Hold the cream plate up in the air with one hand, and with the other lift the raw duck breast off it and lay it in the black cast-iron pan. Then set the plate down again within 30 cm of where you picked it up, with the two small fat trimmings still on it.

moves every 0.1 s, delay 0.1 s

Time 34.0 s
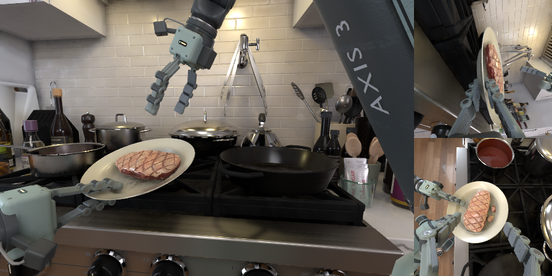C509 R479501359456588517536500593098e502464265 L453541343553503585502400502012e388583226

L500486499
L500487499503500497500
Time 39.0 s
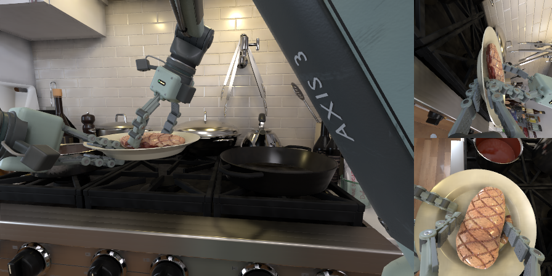C509 R468518362456588517537500593092e497467266 L455524344550533580517406529012e385555240

hold
hold
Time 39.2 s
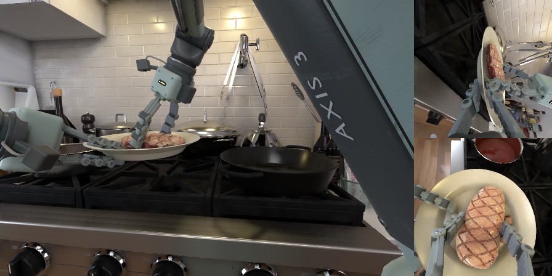C509 R468518362456588517537500593073e497467266 L455524344550534580517406529012e385555240

R500500500
hold
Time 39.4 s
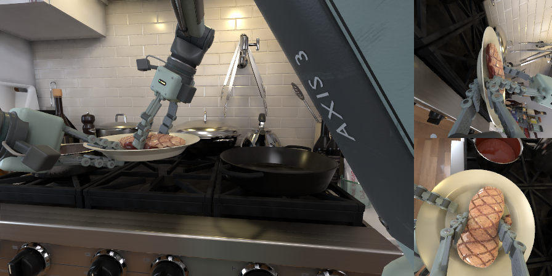C509 R468518362456588517537500593061e497467266 L455524344549534580517406530012e385555240

hold
R500500500500500500494
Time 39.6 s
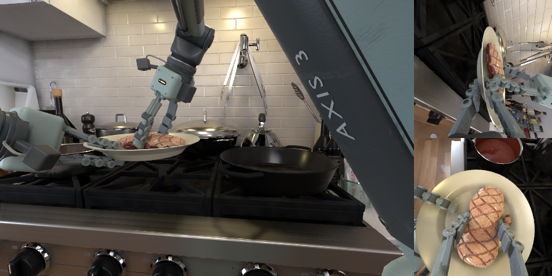C509 R468518362456588517537500593060e497467266 L455524344549534580517406530012e385555240

R500494500
R501487500 L500496499
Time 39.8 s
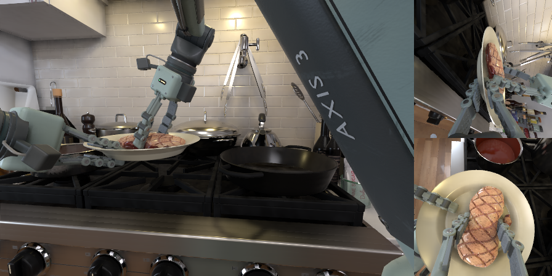C509 R468517362456588517537500593060e497467266 L455524344549534580517406529012e385555240

R502479500
R504474500
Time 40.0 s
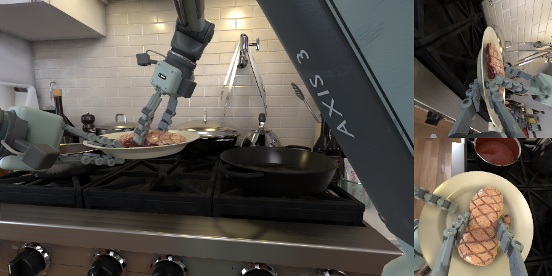C509 R468513362456588517537500593058e498467267 L455523344550532580516405528012e385556240

R509473501e512494503
R512473501
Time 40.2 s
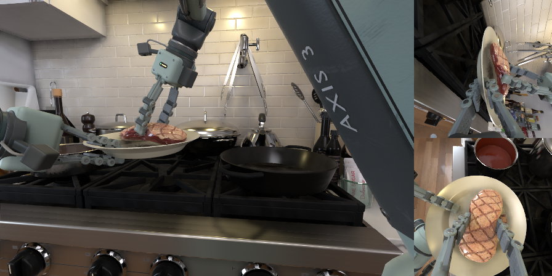C509 R470507362456588517537500593058e500466267 L455523344550532580516405528012e385556240

R512477501
R510483501e503499504 L500499499501500499500
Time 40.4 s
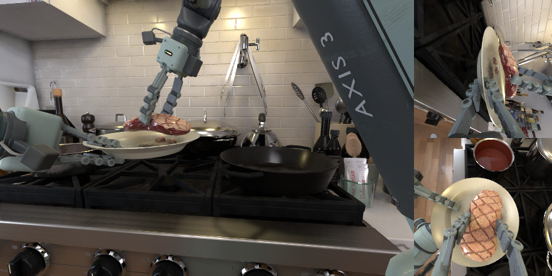C509 R473502363456588517537500593058e502464268 L455523344550532580516405528012e385556240

R506491500e499501502
hold
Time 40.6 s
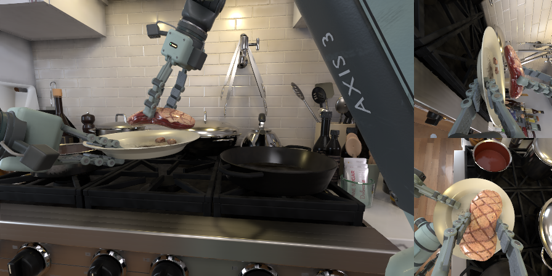C509 R474500363456588517537500593058e502465269 L455523344550532580516405528012e385556240

hold
hold
hold
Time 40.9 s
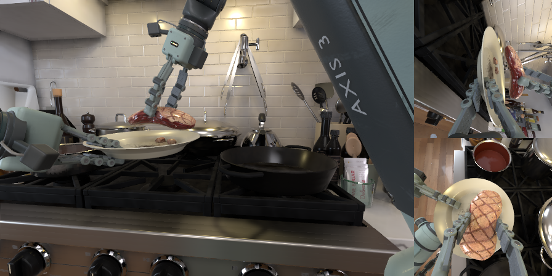C509 R474500363456588517537500593058e502465269 L455523344550532580516405528012e385556240

R510498501500503500500
R521497503500506500507
R533497504500509500500
